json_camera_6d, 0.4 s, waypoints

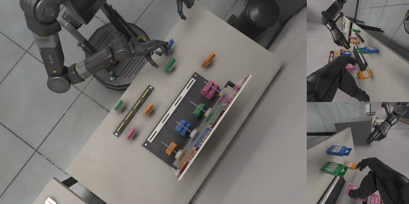R 38 -202 1142, 61 52 60, 58 -81 11, 70, tips 15 4 124, 24 89 125, 6 89 125, -9 40 66, -21 39 59. L 175 -445 1170, 52 49 69, 60 -79 11, 96, tips 15 12 123, 24 -106 124, 7 -107 125, -10 -40 65, -21 -39 59. Base. Camera 1302, 0 -13 -99
{"right": {"position": [0.038, -0.202, 1.142], "rotation": [-0.542, -0.286, 0.790, 0.581, -0.807, 0.107], "gripper": 0.070, "thumb": [0.015, 0.004, 0.124], "index": [0.024, 0.089, 0.125], "middle": [0.006, 0.089, 0.125], "ring": [-0.009, 0.040, 0.066], "little": [-0.021, 0.039, 0.059]}, "left": {"position": [0.175, -0.445, 1.170], "rotation": [-0.604, -0.359, 0.712, 0.600, -0.792, 0.110], "gripper": 0.096, "thumb": [0.015, 0.012, 0.123], "index": [0.024, -0.106, 0.124], "middle": [0.007, -0.107, 0.125], "ring": [-0.010, -0.040, 0.065], "little": [-0.021, -0.039, 0.059]}, "base": [0.000, 0.000, 0.000]}

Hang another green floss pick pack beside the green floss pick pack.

{"right": {"position": [-0.075, -0.103, 1.150], "rotation": [-0.542, -0.286, 0.790, 0.582, -0.806, 0.107], "gripper": 0.070, "thumb": [0.015, 0.005, 0.124], "index": [0.024, 0.090, 0.125], "middle": [0.006, 0.090, 0.125], "ring": [-0.010, 0.040, 0.065], "little": [-0.022, 0.040, 0.059]}, "left": {"position": [0.174, -0.445, 1.169], "rotation": [-0.604, -0.359, 0.712, 0.600, -0.792, 0.109], "gripper": 0.096, "thumb": [0.016, 0.012, 0.123], "index": [0.024, -0.106, 0.124], "middle": [0.007, -0.106, 0.125], "ring": [-0.010, -0.040, 0.066], "little": [-0.021, -0.039, 0.060]}, "base": [0.000, 0.000, 0.000]}
